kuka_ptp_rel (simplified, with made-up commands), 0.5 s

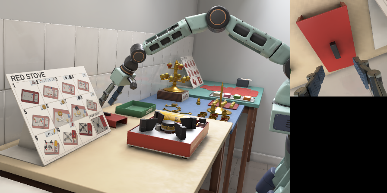R joints -4 59 12 65 -37 30 -136, 802 93 919, 53 -6 -85, 15 99 3, 66. Torso joints 384. Base. Camera 110 1331 1236, 37 -91 -19, -92 -39 8

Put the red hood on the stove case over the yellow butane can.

PTP_REL {A1 -0.30, A2 0.27, A3 -0.35, A4 0.20, A5 -0.80, A6 -0.54, A7 -0.62}
